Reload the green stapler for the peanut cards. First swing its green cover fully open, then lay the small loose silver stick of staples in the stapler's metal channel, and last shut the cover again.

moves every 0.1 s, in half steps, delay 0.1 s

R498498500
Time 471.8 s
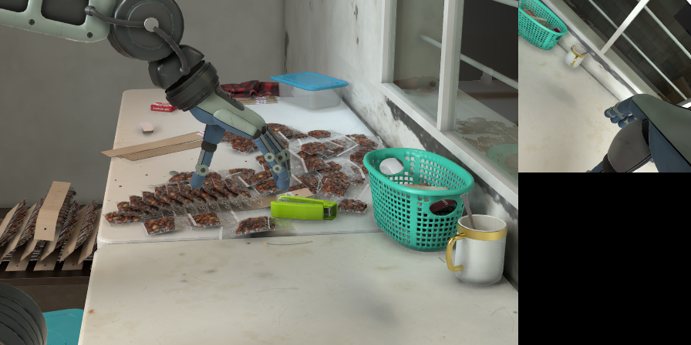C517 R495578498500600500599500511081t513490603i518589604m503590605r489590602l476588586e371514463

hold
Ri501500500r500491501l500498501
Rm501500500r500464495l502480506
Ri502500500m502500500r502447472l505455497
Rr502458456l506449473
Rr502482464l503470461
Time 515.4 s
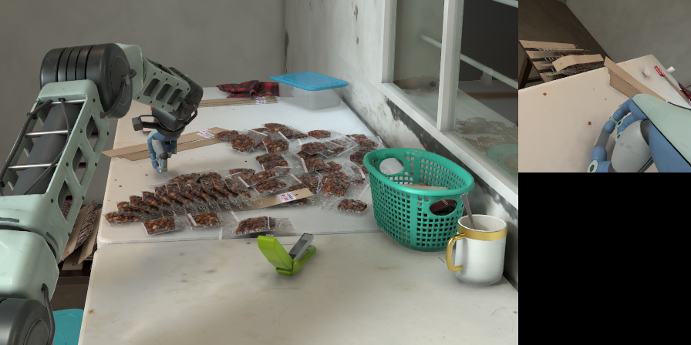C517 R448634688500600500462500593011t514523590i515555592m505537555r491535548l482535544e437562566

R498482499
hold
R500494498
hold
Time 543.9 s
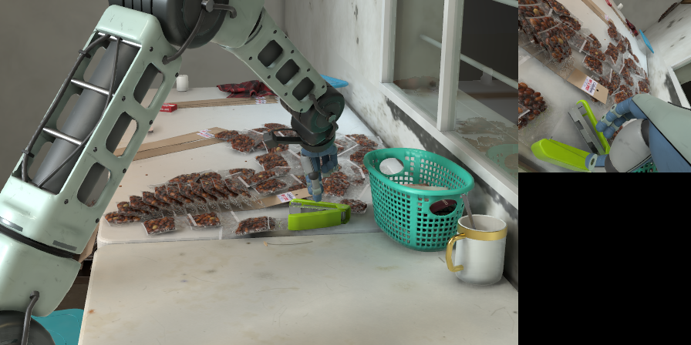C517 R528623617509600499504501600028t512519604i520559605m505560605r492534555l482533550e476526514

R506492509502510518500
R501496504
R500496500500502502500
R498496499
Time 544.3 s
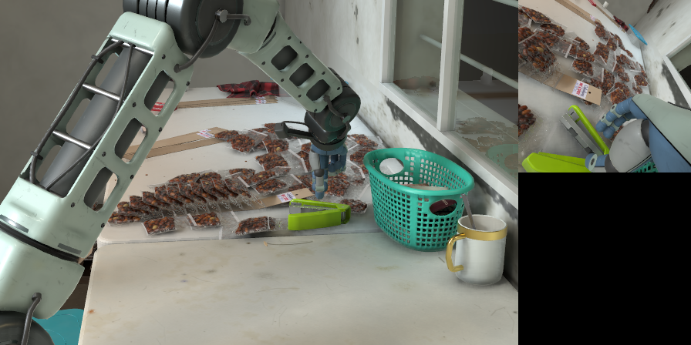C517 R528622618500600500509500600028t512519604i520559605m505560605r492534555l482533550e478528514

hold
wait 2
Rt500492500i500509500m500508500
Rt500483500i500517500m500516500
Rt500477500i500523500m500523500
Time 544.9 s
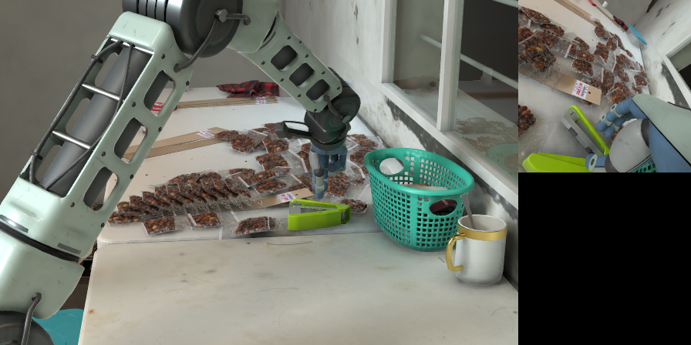C517 R528622618500600500509500600037t512515604i520564605m505565605r492534555l482533550e478528514

Rt500478499i500518500m500522500
hold
Ri500506499
hold
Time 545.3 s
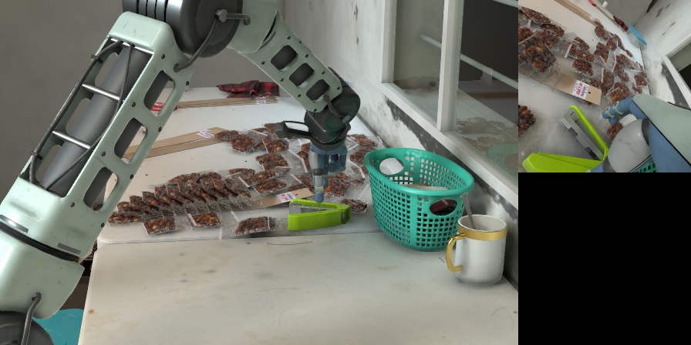C517 R528622618500600500509500600081t512490603i520586605m505589605r492534555l482533550e478528514

hold
hold
R499504496
R499512494
R499522494
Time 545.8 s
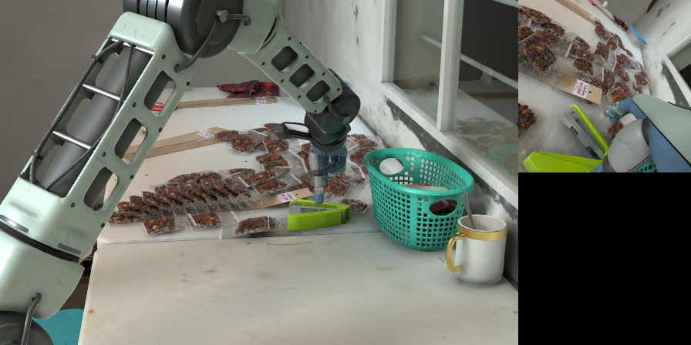C517 R528623618500600500509500600081t512490603i520589604m505590605r492534555l482533550e479528514

R499528496
R499530496
R500526498
R498518499
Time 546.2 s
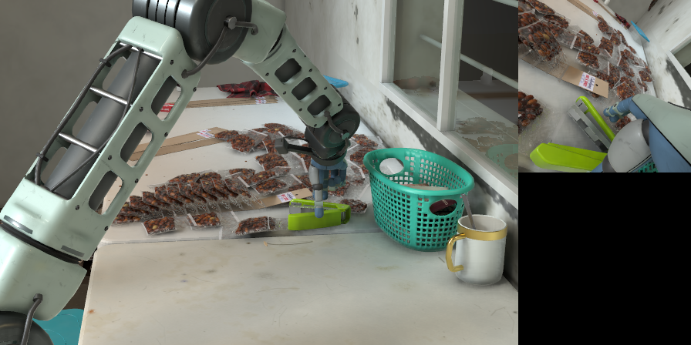C517 R529630617500600500509500600081t512490603i520589604m505590605r492534555l482533550e481530515

R498510499
R498504500
hold
R498498499
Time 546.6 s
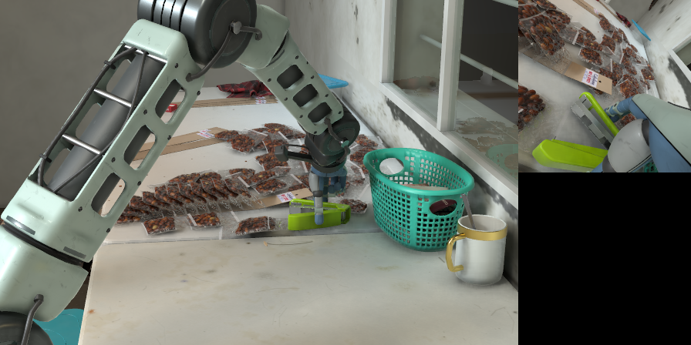C517 R528632617500600500509500600081t512490603i520589604m505590605r492534555l482533550e482531515

hold
Rt500504501i500496501m500496500
Rt500511501i500488501m500488500
R498498500500502500500t500515501i500487501m500488500
R497498503500506500500t500512500i500488500m500488500
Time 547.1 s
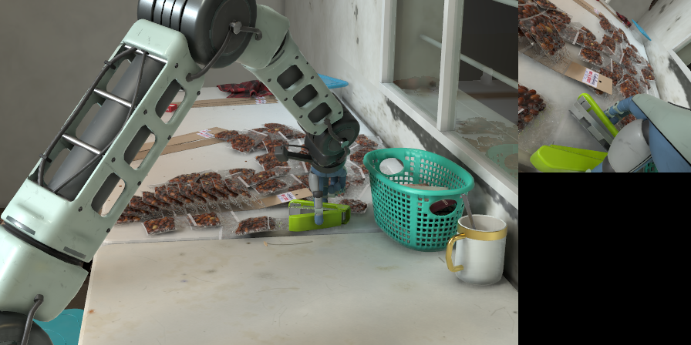C517 R528632617500600500510500600068t512499605i520579605m505580605r492534555l482533550e482531515

R497496503500508500500t500498500i500502500m500488500
R497496503500508500500t500501500i500500501m500501500
R499496502502508500500t500507500i500498500m500501499r500500499l500500498
R497496503502510500500t501515500i500492500m500498499r500500497
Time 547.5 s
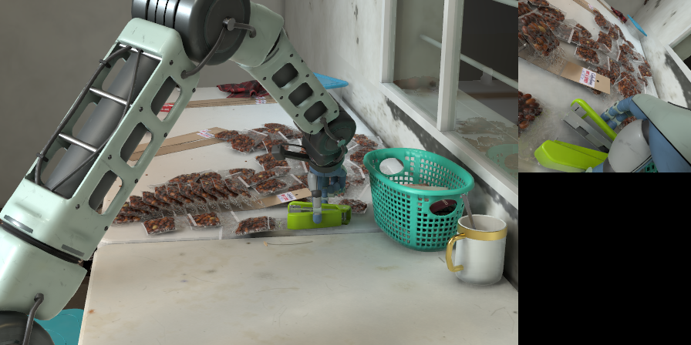C517 R528632618500600500515500599060t512503605i520577606m505575605r492534555l482533550e480530517

R497496503500510500500t501513500i500493500l501500498
R495496503500510500500t500511500i500493500m500493500r500500498l501500498
R497498503500510500500t500509499i500493500m500493500r500500498
R497498503500510498500t500509498i500493499m500493499r500500498l500500498
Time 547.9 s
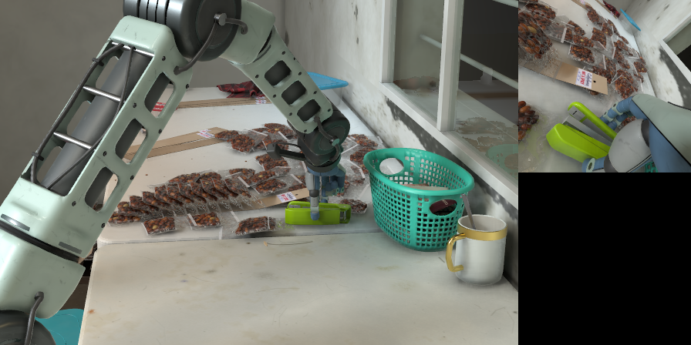C517 R528632619500600500523500597044t513514605i520569606m505570605r492534552l483533547e477530518

R497496505500510498500t501510498i500493499m500493499r500500498l500500498
R497496503500510500500m500493499r500500498
R497496503500510500500t500506500m500495500r500500498l500500498
R497498503500510500500t500503500i500498500m500496500l500501499
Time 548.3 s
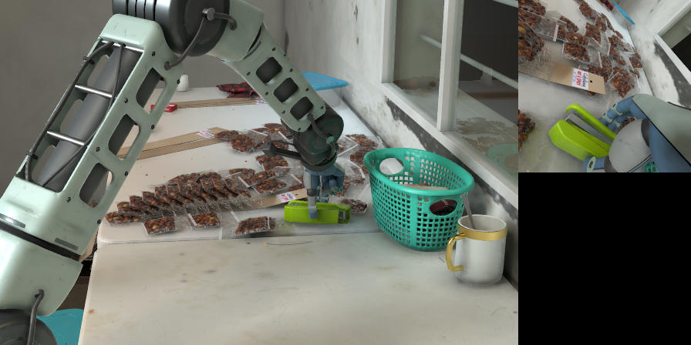C517 R527632620500600500530500595039t513515604i520566605m506567605r492534550l482533545e473529521

R497498503500508500500t500502500i500499500m500498500r499501499
R498498500500506500500t500503500r499501501l500501501
Rt500503500r500500502l500500502
Rt501503500i499499500r500500503
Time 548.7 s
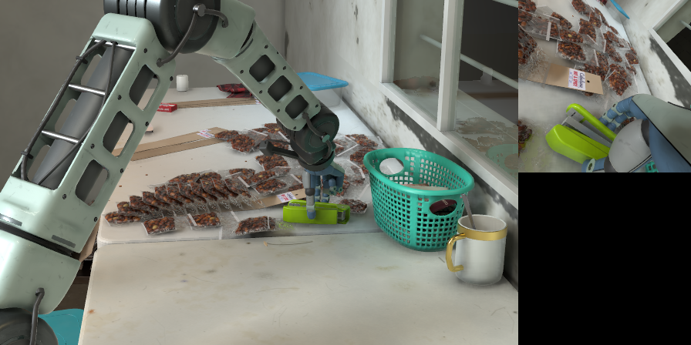C517 R527632621500600500535500594043t513512605i520567605m506567605r491535550l482534545e471529523

Rt501503500l500499502
Rm500498500r500500502
Rl501499502
Ri500498500
R498498500t500506499
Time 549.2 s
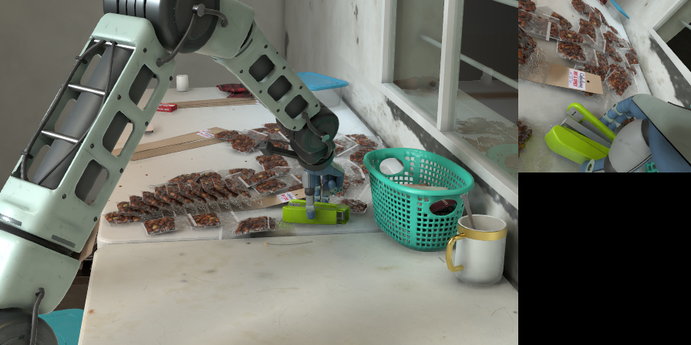C517 R527632621500600500535500594044t513511605i520568606m506568605r492534553l482533548e471529523

Rt500505500l500500499
Rt500502500i500499500m500499500
Rt500499500i500501500m500501500l499500500
Rt500498500i500502500m500502500l500500501
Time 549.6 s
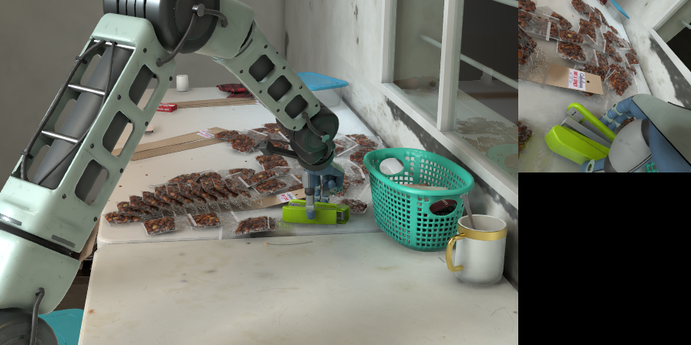C517 R527632621500600500535500594045t513510605i520568606m506568605r492534553l482533548e471529523

Rt500496500i500504500m500504500
Rt500495500i500505500m500505500
Rr500500501
Rl500500501
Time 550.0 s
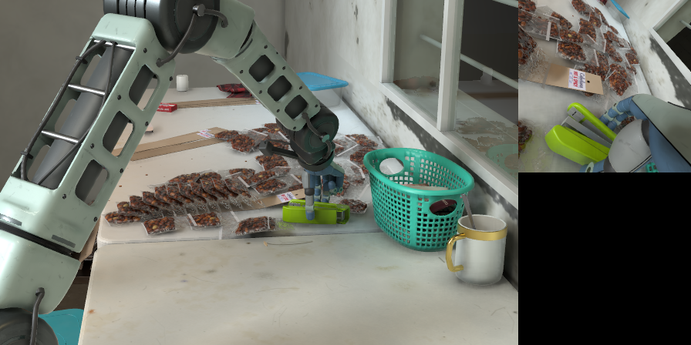C517 R527632621500600500535500594055t513505605i520573606m506573605r492534553l482533549e471529523

Rr500500502
hold
R498496499
R498490499r500499501
R498484499l501500501
R500472498
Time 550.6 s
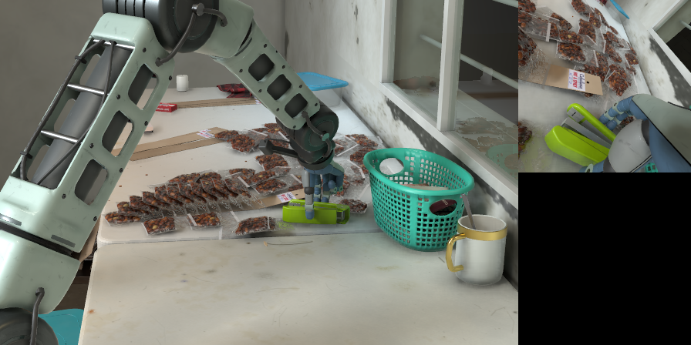C517 R527631621500600500535500594056t513505605i520573606m506574605r492534556l482533550e470528523

R497460497
R494448491
R487440483
R480432470
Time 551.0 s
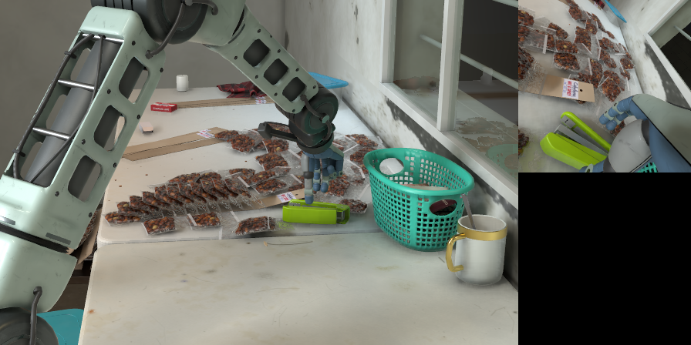C517 R526621619500600500535500594056t513505605i520573606m506574605r492533556l482533550e466524519

R471426460e451458459
R471426458e450460457
R472432462
R480450470
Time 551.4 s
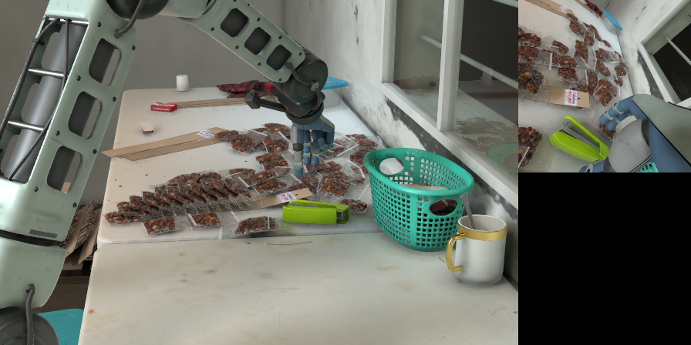C517 R520606611500600500535500594056t513505605i520574606m506574605r492533556l482533550e456516509

R487468481
R494486491
hold
hold
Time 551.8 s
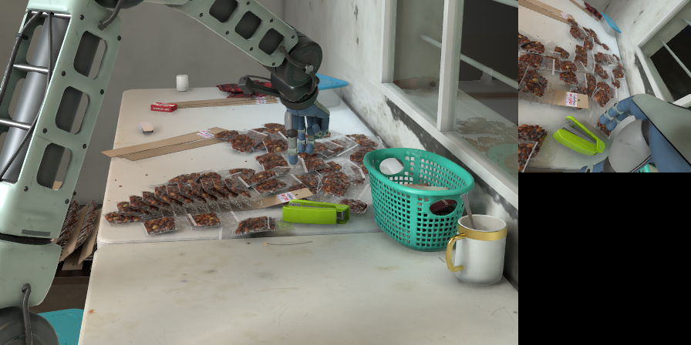C517 R519602608500600500535500594056t513505605i520574606m506574605r492533556l482533550e454514507

hold
hold
hold
hold
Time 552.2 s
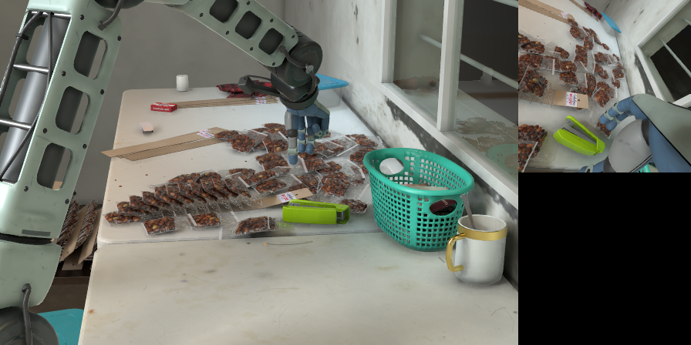C517 R519602608500600500535500594056t513505605i520574606m506574605r492533556l482533550e454514507

hold
hold
hold
hold
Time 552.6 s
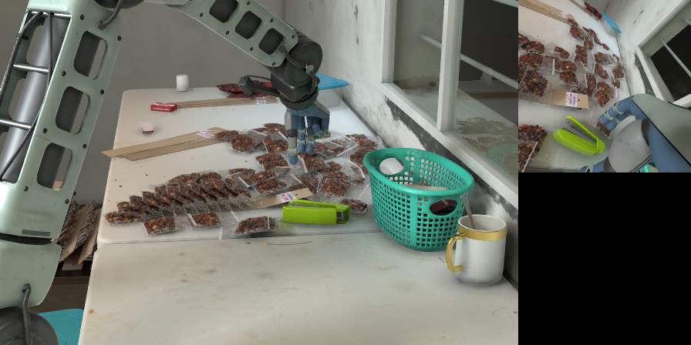C517 R519602608500600500535500594056t513505605i520574606m506574605r492533556l482533550e454514507

done
